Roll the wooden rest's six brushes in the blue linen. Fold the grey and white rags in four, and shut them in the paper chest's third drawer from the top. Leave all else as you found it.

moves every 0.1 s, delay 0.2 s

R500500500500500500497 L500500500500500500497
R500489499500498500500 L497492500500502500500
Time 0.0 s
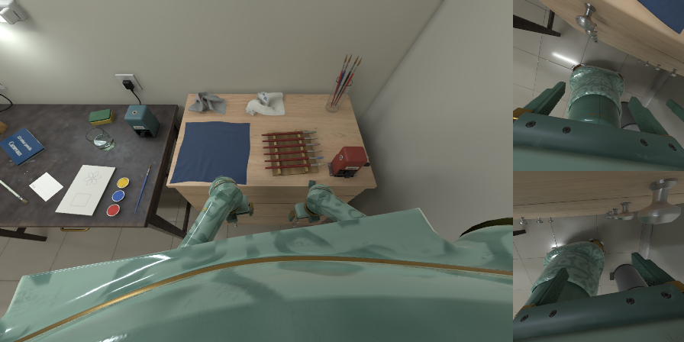C562 R550696299500600501599500516110e590608248 L480675293500600499599500517110e448613229 E491562

R500473498500496500495 L492480500500506500500
R500461497500495500500 L489472499500508500500
R500458497500494500497 L488470499500509500495
R500458496499494500500 L488471500500509500500e496500498
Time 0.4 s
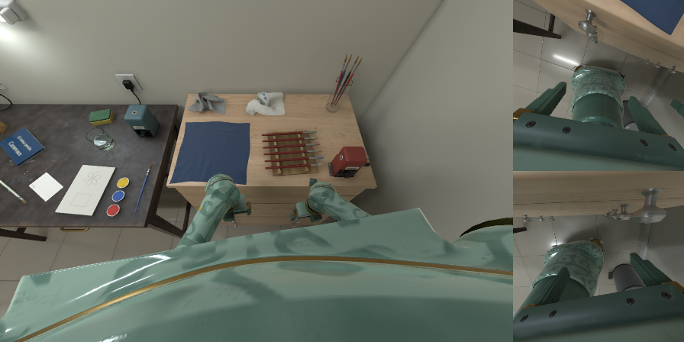C562 R550687298500600501598500520105e594606246 L477668293500600499600500510107e448613227 E491562

R500458497499494500497 L488471500500509500497e496500500
R500458497499494500500 L487471500500509501500e497500501
R500458497500494500493 L488470499500509501495e500500501
R500463500500490500500 L485473500501511501500e498501502
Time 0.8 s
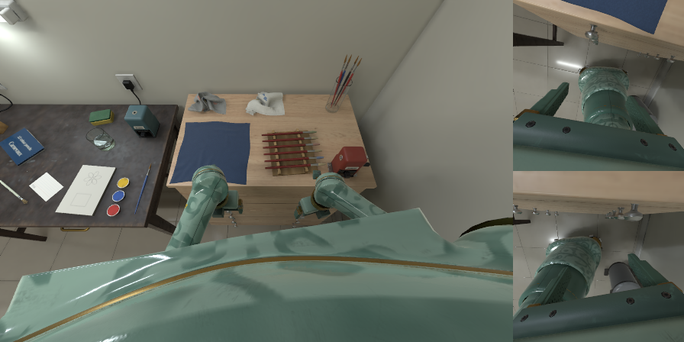C562 R550671297500600501596500528099e598603245 L473657293501600500600499498099e447613227 E491562

R500470505499485500492 L480477502502515502495e495501502
R500474509499482499500 L476480504502517503500e494501502
R500475511500481499492 L475480504502518503495e495500502
R500475510500481500500 L475480503502518503500e496500501
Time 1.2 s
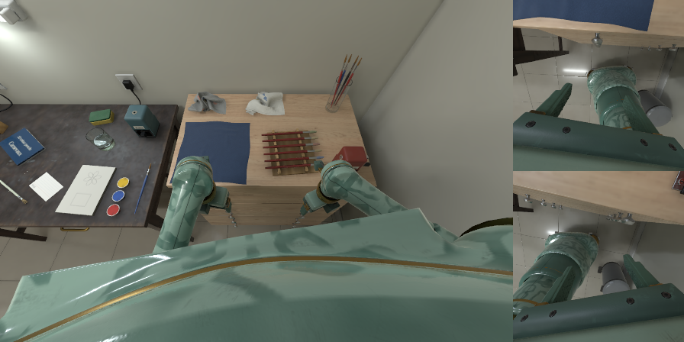C562 R550657298500600500590500544084e603601247 L466646293499600502598502479089e446613227 E491562

R500475509499481500493 L475480503502518503495
R501476510500481500500 L479483503502515503500e510499500
R500476510500481500500 L488490502502508502500e513499498
R500482507500486500500 Le508500499
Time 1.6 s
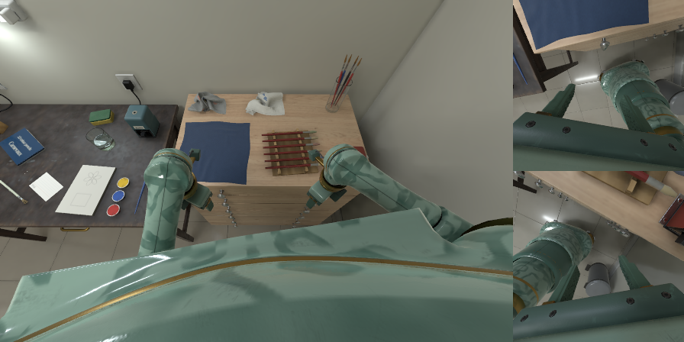C562 R550646302500600500575500567069e606598255 L455638295496600506589506455079e444613228 E491562

R500491503
hold
R500500500500500500500
hold
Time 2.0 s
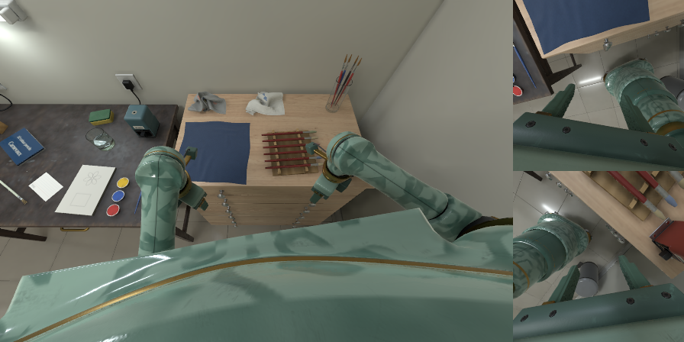C562 R550640304500600500563499578069e607595261 L453636295495600508587508451079e447613227 E491562

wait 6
L499499501500502500500
L496497505501505500500e489500504
L493495510503508501500e476500508
L488492514505513501500e464499511
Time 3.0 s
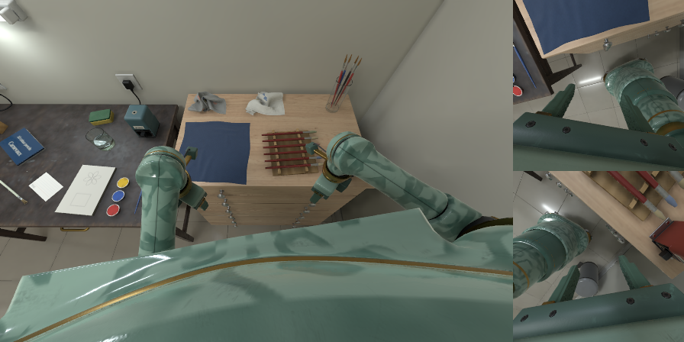C562 R550640304500600500563499578069e607595261 L453636295495600508587508451079e447613227 E491562

L484489516506517501500e455497514
L481486518506520501500e446492518
L478483517505522502500e440486520
L474481515504523503500e436479520
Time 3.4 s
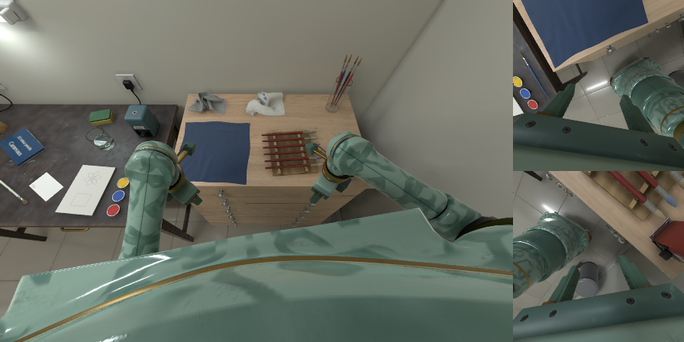C562 R550641305500600500563499578069e607595261 L449633301496599515576513437079e434613232 E491562

L472479511502523504500e435472518
L469478506501522504500e436465515
L468477502499521504500e440460510
L469477499498518504500e447458506
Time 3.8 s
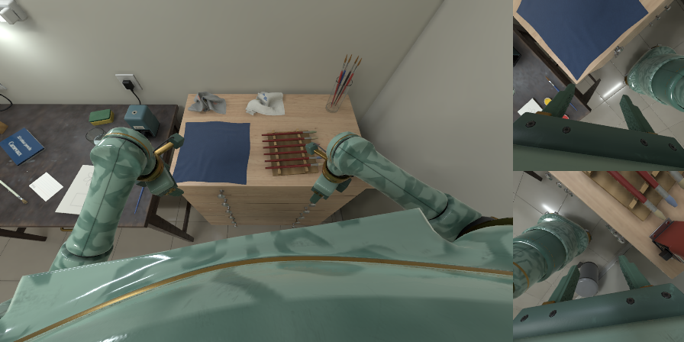C562 R550641304500600500563499578069e607595261 L439626307497598521551520416079e408605240 E491562

L470477496498515503500e455457502
L474479494497512502500e463461499
L478482494497509502500e471466498
L484486494498506502500e480473497
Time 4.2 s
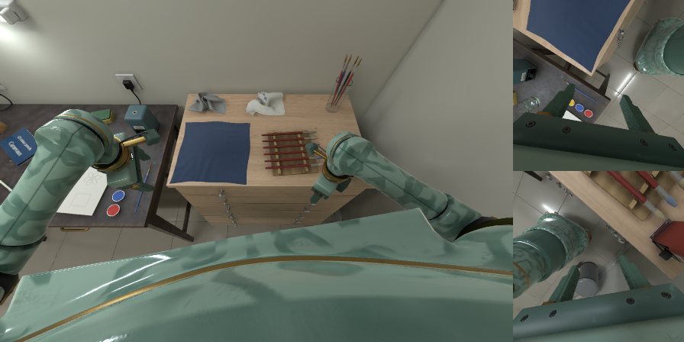C562 R550641305500600500563499578069e607595261 L426616307498598520526520406079e385587243 E491562

L489490496499503501500e487482497
L495495497
hold
L500500500
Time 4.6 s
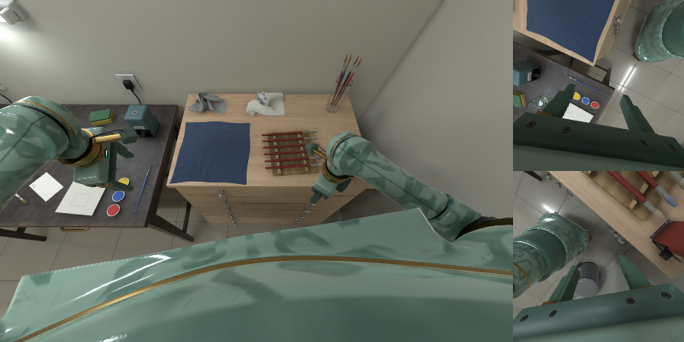C562 R550641305500600501563499578069e607595261 L419610305497598518516518403079e376576242 E491562

hold
hold
R500489505500492500492
R500479510500484500485
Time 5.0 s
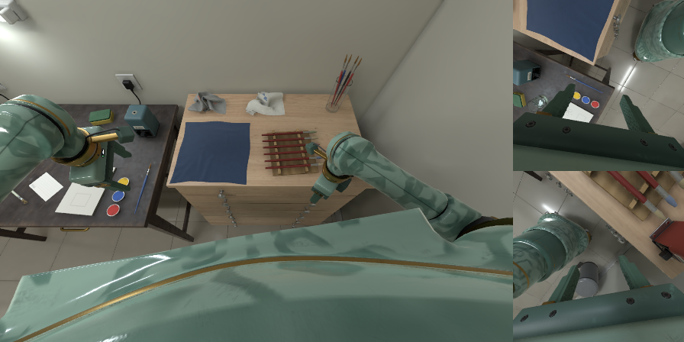C562 R550641304500600500563499578069e607595261 L418609305497598518516518403079e376575242 E491562

R500475512499481500500
R500476512499481500493
R500475512500481501500
R500475511500481501492e501489518
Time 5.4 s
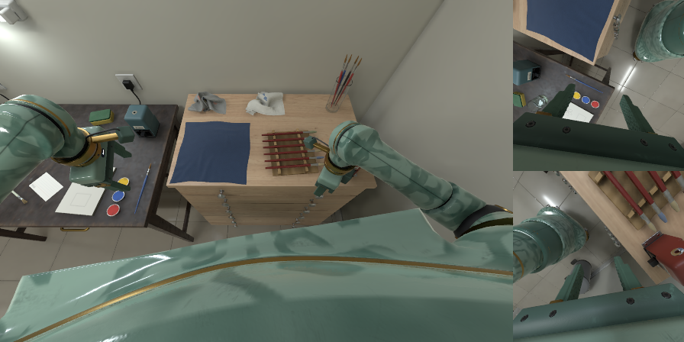C562 R550634308500600500548500588054e609592267 L418609305497598518516518403079e376575242 E491562

R500475512500481500500e500489519
R499475512500481500492e500487520
R499476512500481500500
R500476512500481500493
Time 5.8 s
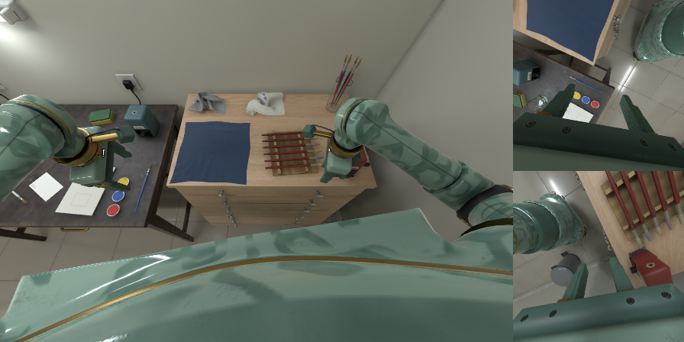C562 R550623313500600500522500598039e610587275 L418610305497598518516518403079e376575242 E491562

R501475512500481500500e504478521
R500477511499482500500e505476520
R500485507499489500500e503484513
Re501495504
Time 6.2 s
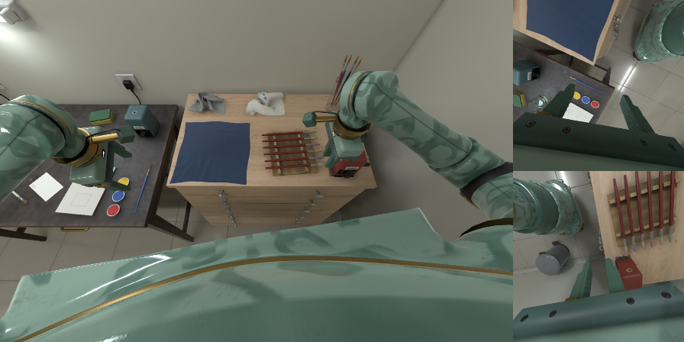C562 R550612318500600500490500600024e611577286 L418610305497598517516518403079e376575242 E491562

hold
hold
B502502499
B507506495
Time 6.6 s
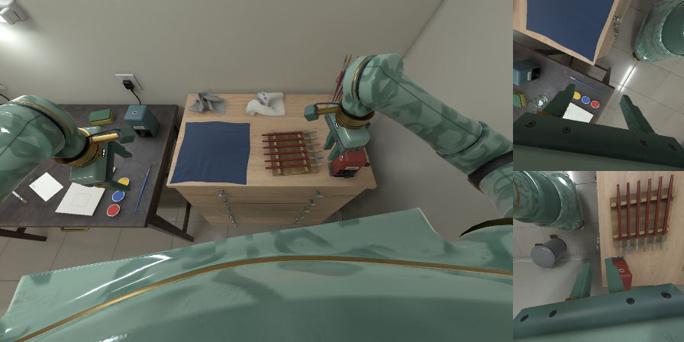C562 R550610320500600499484501599024e611576287 L418610305497598517516518403079e376575242 E491562

B514510490
R498500501500500500500 B518513488
B516512489
B510508493
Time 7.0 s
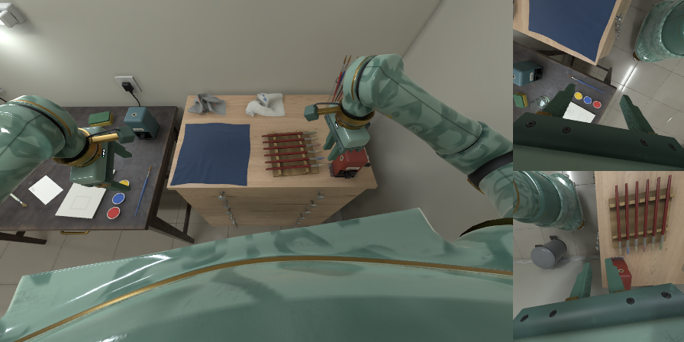C562 R550610320500600500484500599024e611576288 L418610305497598518516518403079e375575242 E491562

hold
hold
B501500499
B503502498
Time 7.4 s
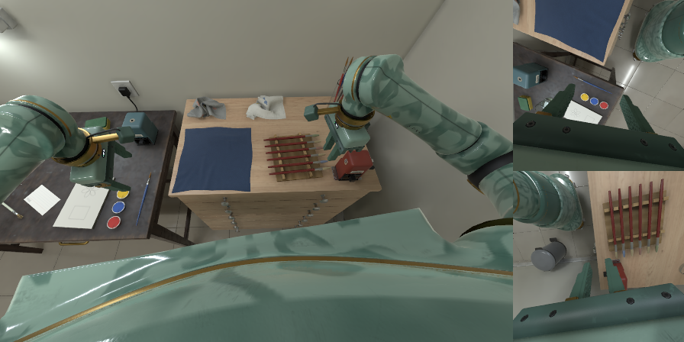C562 R550610319500600499484501599024e611576287 L418610305497598517516518403079e376575241 E491562

B504503498
B504503497
B505504497
B505504496
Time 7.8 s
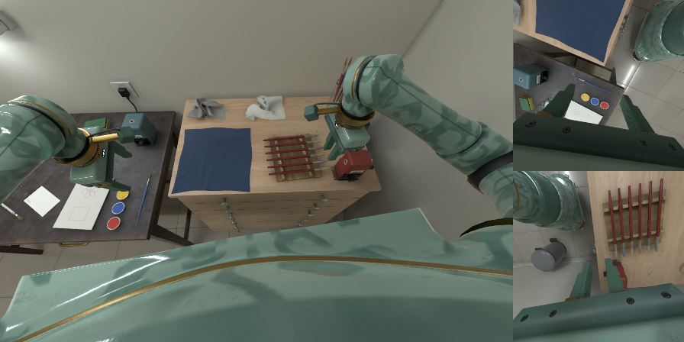C562 R550610319500600499484501599024e611576287 L418610305497598517516518403079e376575241 E491562

B506505496
B507505495
B508506495
B508506494
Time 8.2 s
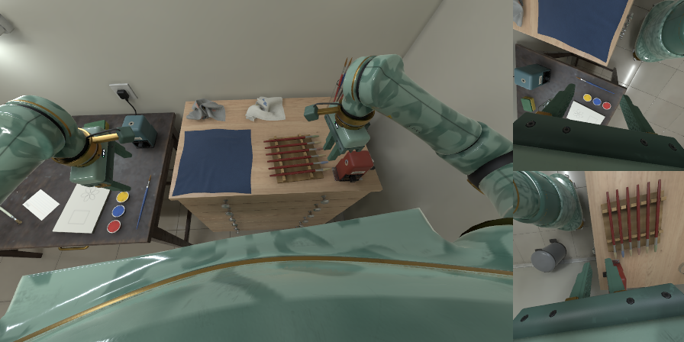C562 R550610320500600500484500599024e611576287 L418610305497598518516518403079e376575242 E491562

B508506494
B508506494
B509507494
B509507494
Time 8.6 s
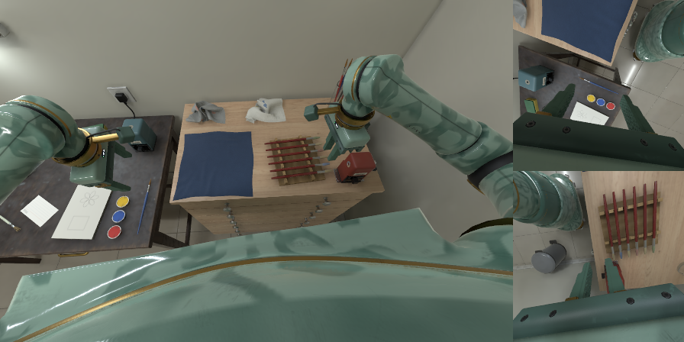C562 R550610320500600499484500599024e611576287 L418610305497598517516518403079e375575242 E491562

B509507494
B509507494
B509507494
B508506494
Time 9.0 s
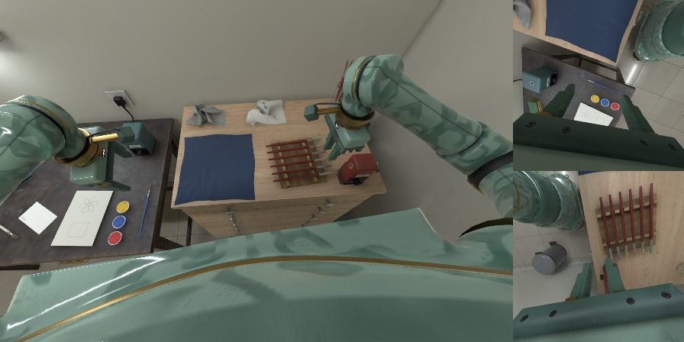C562 R550610320500600499484501599024e611576287 L418610305497598517516518403079e376575241 E491562

B508506495
B508506495
B507506495
B506505495
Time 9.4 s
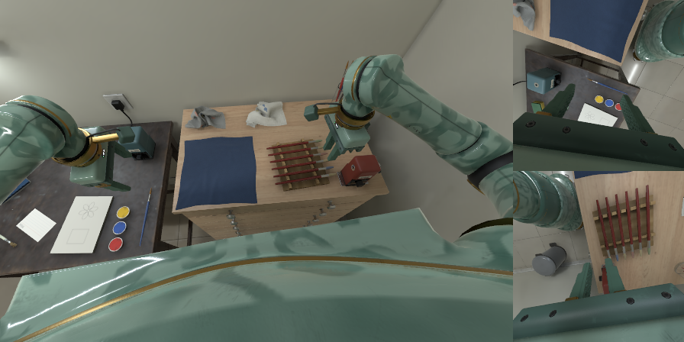C562 R550610320500600499484501599024e611576287 L418610305497598517516518403079e376575242 E491562

B506504496
B506504496
B505504496
B504503497
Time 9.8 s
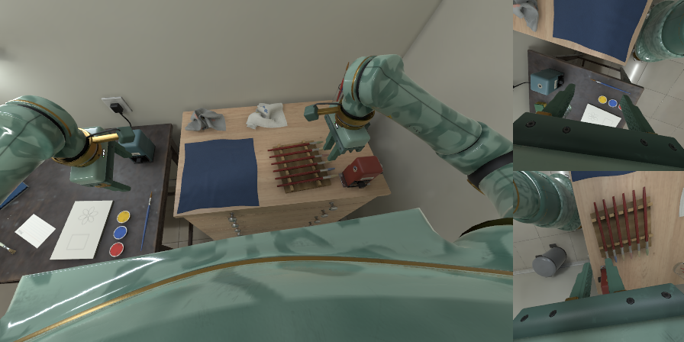C562 R550610320500600500484500599024e611576287 L418610305497598518516518403079e376575242 E491562

B503503498
B503502499
hold
B501500499
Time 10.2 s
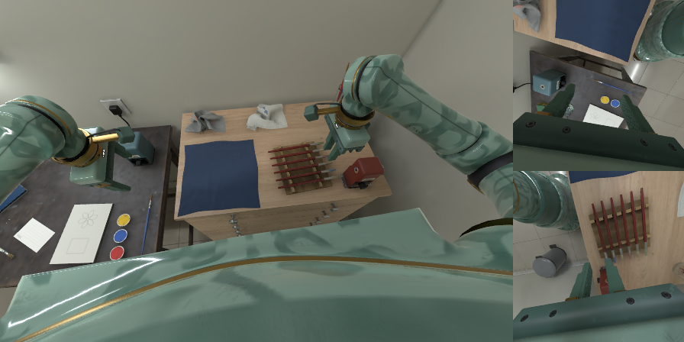C562 R550610320500600499484501599024e611576287 L418610305497598517516518403079e376575241 E491562

hold
B500501499
B501501500
B502501499
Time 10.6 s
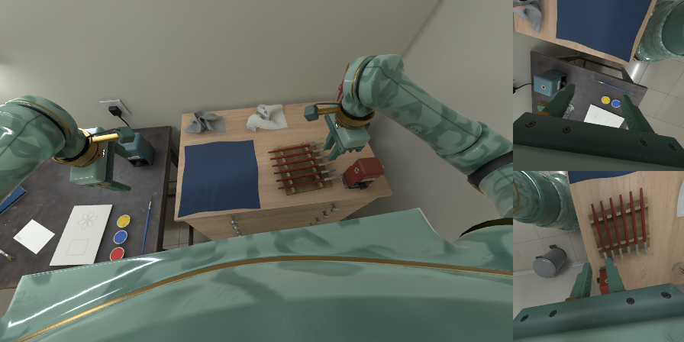C562 R550610320500600499484501599024e611576287 L418610305497598517516518403079e376575241 E491562

B502502498
B503502498
B503502498
B503503498
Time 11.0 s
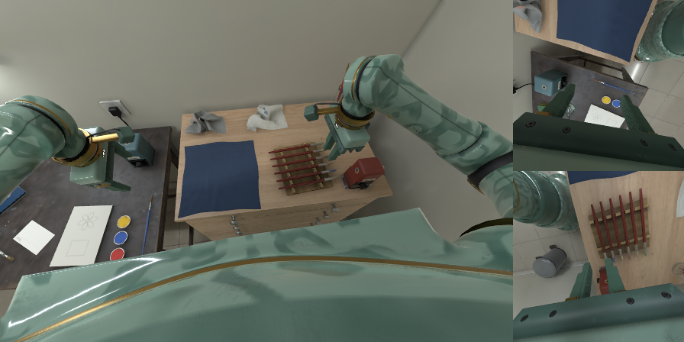C562 R550610320500600499484501599024e611576287 L418610305497598517516518403079e376575241 E491562

B504503497
B504503497
B504503497
B504504497
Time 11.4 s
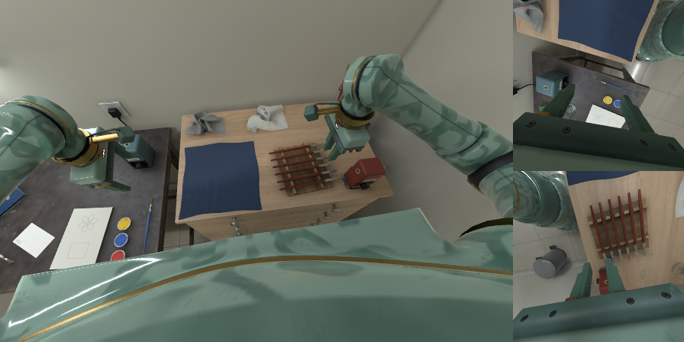C562 R550610320500600500484500599024e611576287 L418610305497598518516518403079e376575242 E491562

B505503497
B504503497
B504503497
B496496504
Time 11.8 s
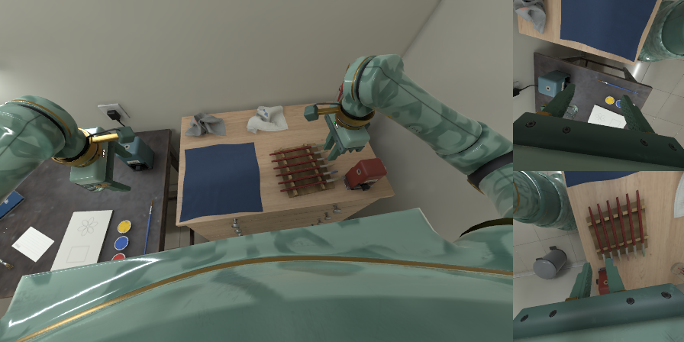C562 R550610320500600500484500599024e611576287 L418610305497598518516518403079e376575242 E491562

B492491509
B493493507
hold
hold
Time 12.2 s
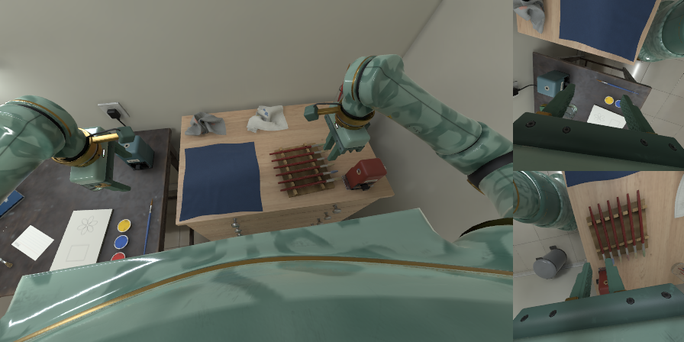C562 R550610319500600499484501599024e612576287 L418610305497598517516518403079e376575241 E491562

hold
hold
hold
hold
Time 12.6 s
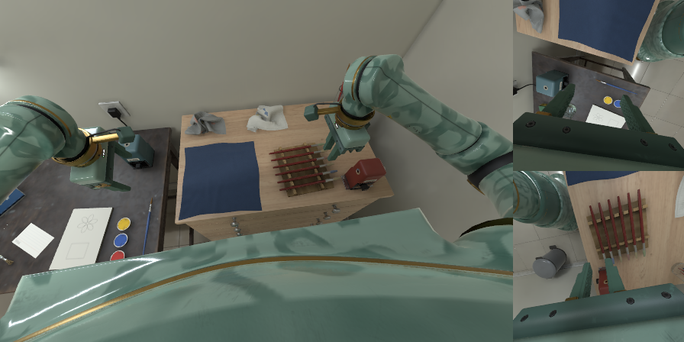C562 R550610319500600499484501599024e612576287 L418610305497598517516518403079e376575241 E491562

hold
hold
hold
hold
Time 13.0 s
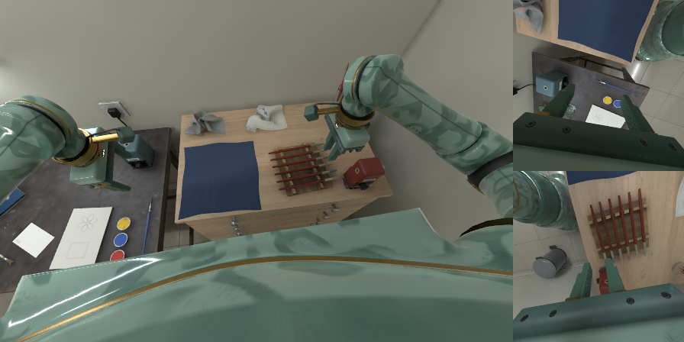C562 R550610320500600499484500599024e611576287 L418610305497598518516518403079e376575241 E491562

hold
hold
hold
hold
hold
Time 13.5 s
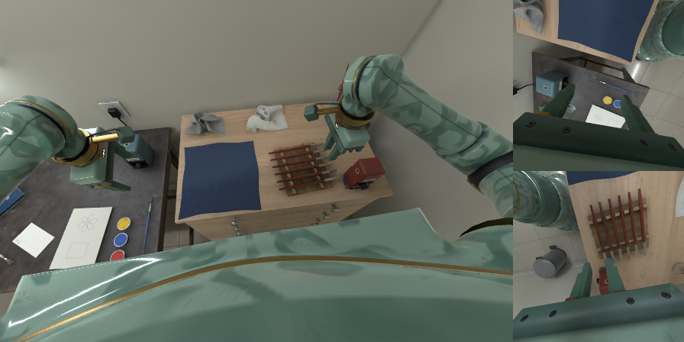C562 R550610320500600499484501599024e611576287 L418610305497598517516518403079e376575241 E491562

B498499501
B496497503
B496496503
B497497502
B501503499
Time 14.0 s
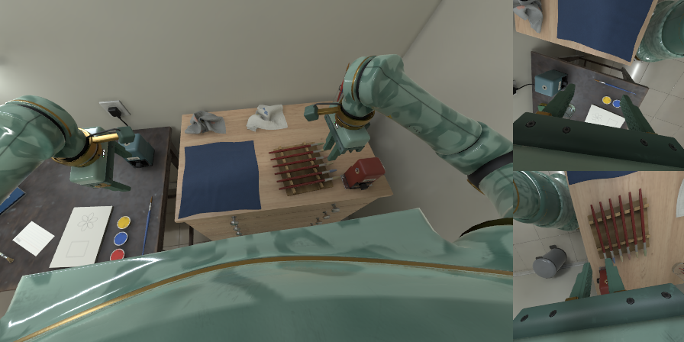C562 R550610320500600499484501599024e611576287 L418610305497598517516518403079e376575242 E491562

B500512497
B498523494
B494531493
B494535492
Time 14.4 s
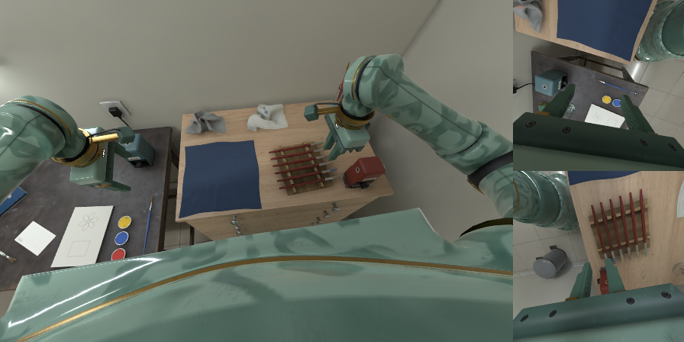C562 R550610319500600499484501599024e611576287 L418610304497598517516518403079e376575241 E491562

B494532493
B496524494
B498512497
hold
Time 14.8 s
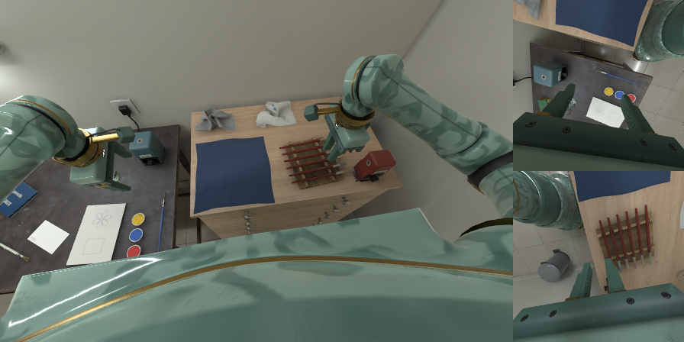C562 R550609320500600500484500599024e613576288 L418610305497598518516518403079e378575242 E491562

hold
hold
hold
hold
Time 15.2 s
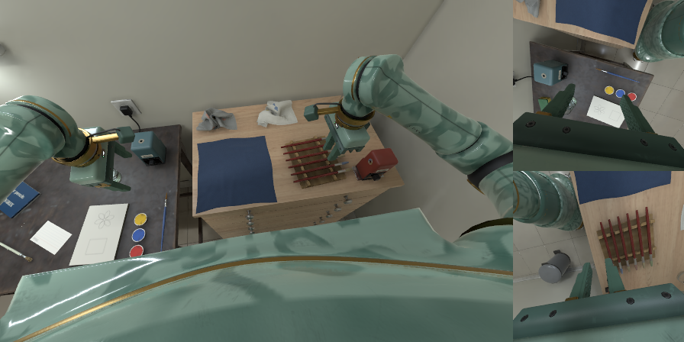C562 R550610320500600499484500599024e610576287 L418610305497598517516518403079e375575241 E491562

hold
hold
R500501500 L500501500
R500505500e506492505 L500505500e493494502
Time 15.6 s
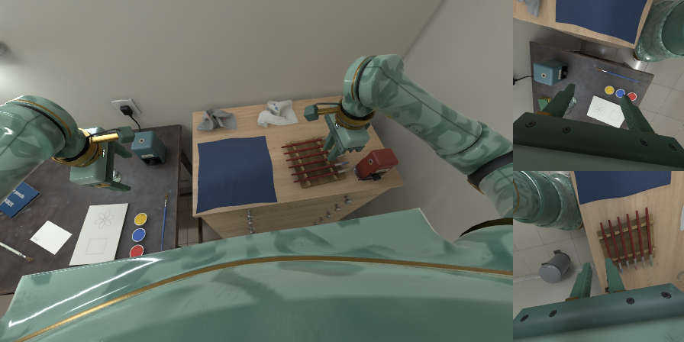C562 R550610320500600499484501599024e611576287 L418610305497598518516518403079e376575242 E491562

R500511499e511489508 L500511500e489492504
R501518500e511494509 L500518500e488497504
R500523500e508503508 L500523500e491505503
R500528500e506509506 L500528499e493511502
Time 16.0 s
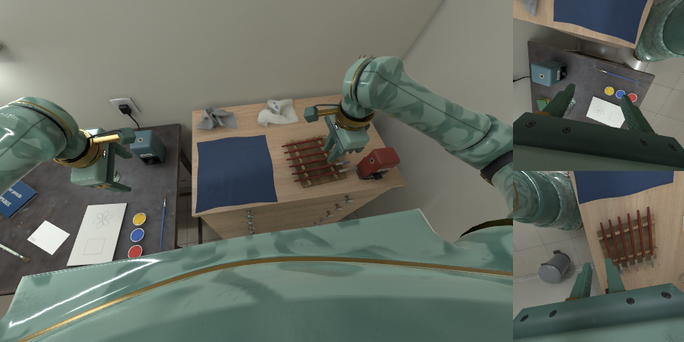C562 R550610319500600500484500599024e613571288 L418610304497598517516518403079e374571242 E491562

R500527500e504512505 L500527499e495513502
R501523500e503513505 L500523500e496514503
R500521499e503514505 L500521500e496515503
R500521499e502515505 L500521500e496516503
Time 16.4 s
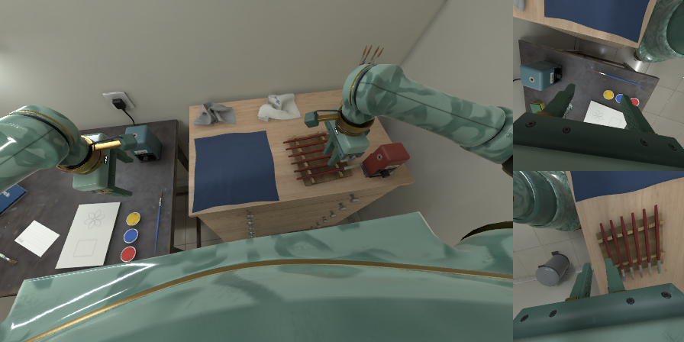C562 R550612317500600500484501599024e616564289 L419612302497598517516518403079e371565240 E491562

R500522500499500500500e502516505 L500522500e497516503
R500520500e502516505 L499520500499500500500e497515503
R500519500e502515505 L500519499e497515503
R500519500e502515504 L500519499e497515503
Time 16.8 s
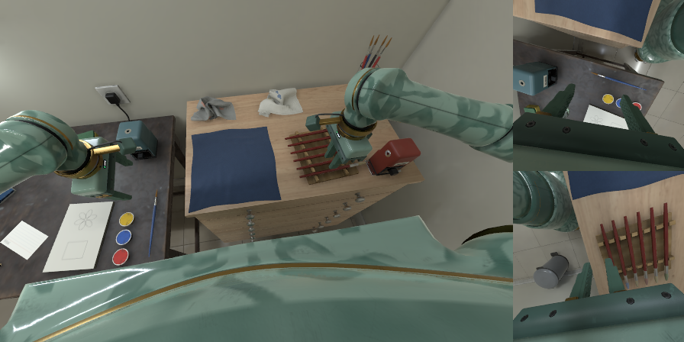C562 R551612314500600499484501599024e618561288 L419612300497598517516518403079e370562239 E491562

R500518500e502514504 L500518500e497515503
R500518499e503514504 L500518500e497514502
R500517499e503513504 L500518499e496514502
R500515499e503512505 L500515499501500500500e496513503
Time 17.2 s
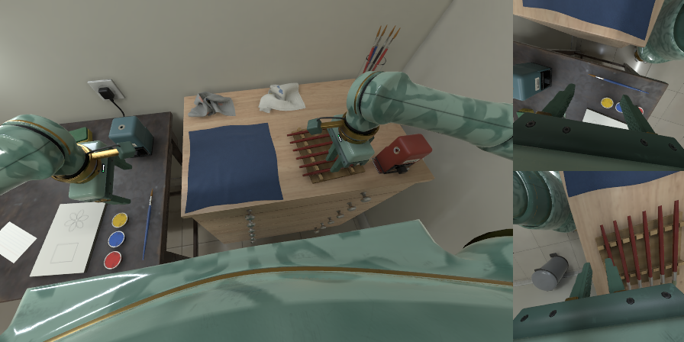C562 R551612312500600499484501599024e619559287 L419612297497599517516517403079e369561238 E491562

R500510500501500500500e503509506 L501509500e496510504
Re502503503 Le497503503
L500500499
R500499499
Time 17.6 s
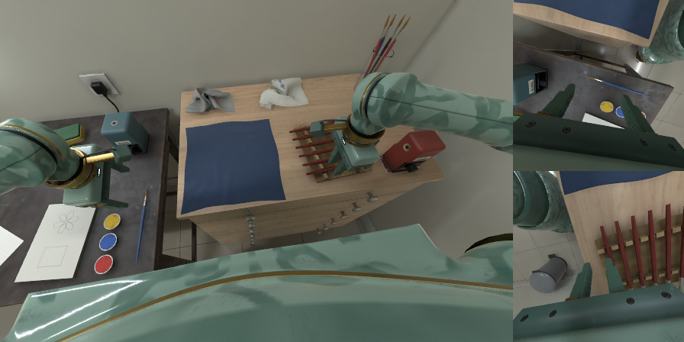C562 R552609309500600500484500599024e620556286 L420609294497598518516518403079e368558236 E491562

hold
hold
E502499
E515493
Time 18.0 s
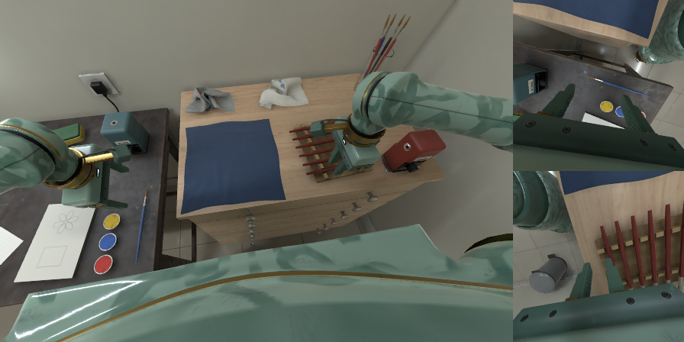C562 R552609309500600500484500599024e621556287 L420609294497598518516518403079e367558236 E491562

E533485
L500500500 E541481
E533485
hold
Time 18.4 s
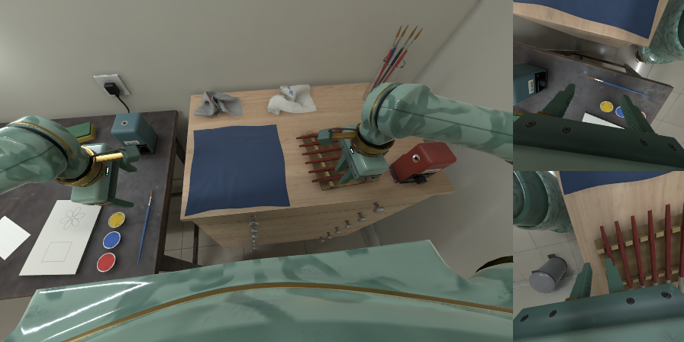C560 R557610304500600500491500600024e624557278 L425610299498598518509518402079e368558246 E495560

hold
hold
hold
hold
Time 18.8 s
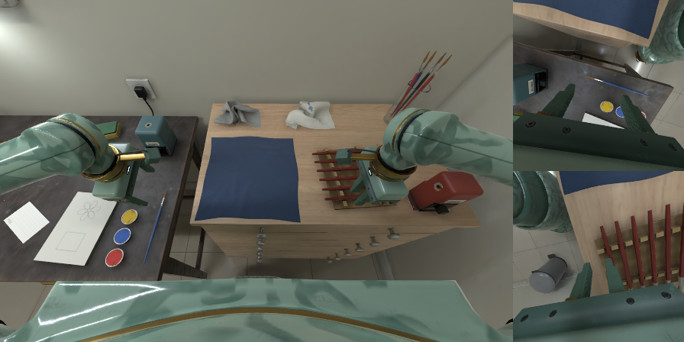C558 R563611298500600500500500600024e628558266 L431611305500598518500518402079e370559257 E500558

hold
R509506503500499500500
R518513507500497500500
R523516510500497500500
R523515510501497500497
R522515510501497500497
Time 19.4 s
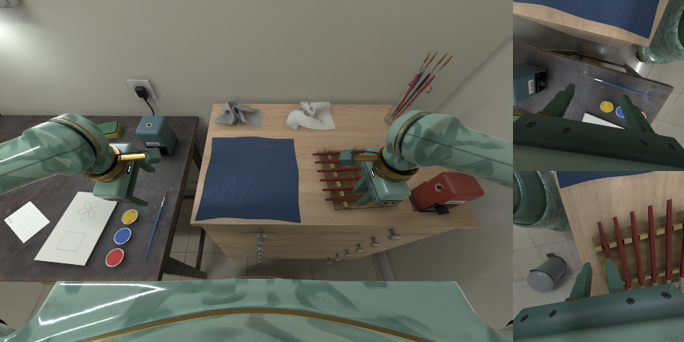C558 R567613300500600499498501600024e629558263 L431611305500598518500518402079e370559257 E500558

R520514509500496500500
R513509506
R505503502
R501499500501500500500
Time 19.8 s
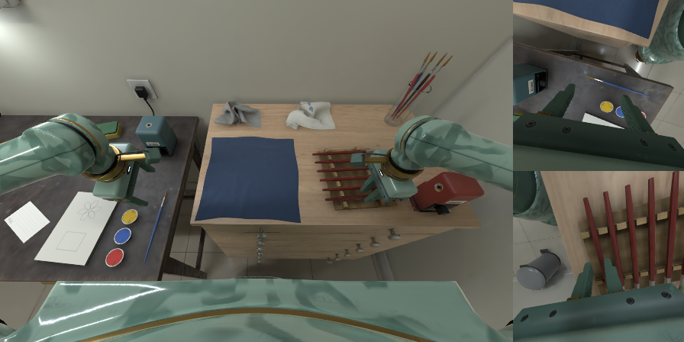C558 R576620304500600499493501600021e631558258 L431611305500598518500518402079e370559257 E500558

hold
R500500499
hold
hold
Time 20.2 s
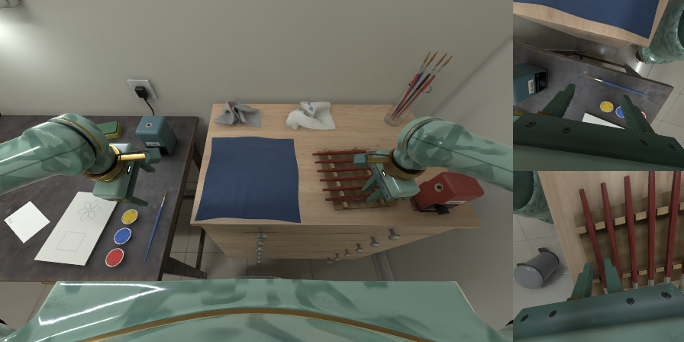C558 R577620305500600500492500600021e632558257 L431611305500598518500518402079e370559257 E500558

hold
R500504500
R500509500
R500512500
R500512501
